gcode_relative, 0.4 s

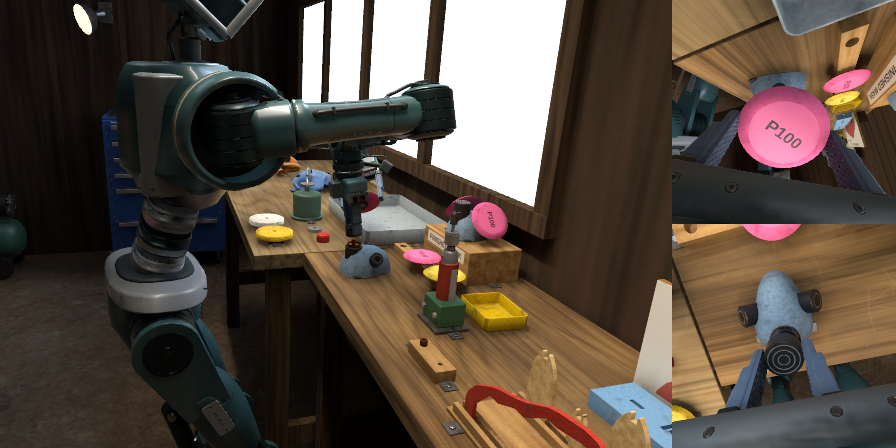R 381 -9 112, 13 -3 -99, -16 -99 1, 38. L 475 122 134, -26 -75 -61, 77 -54 34, 89. Base. Camera -176 -1015 466, 43 85 -29, 90 -44 4

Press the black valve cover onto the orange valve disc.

T1 G91 G1 X-0.4 Y0.2 Z-4.6 A0.0 B0.0 C0.0 S27.7
T2 G91 G1 X0.0 Y0.0 Z0.0 A0.0 B0.0 C0.0 S79.3
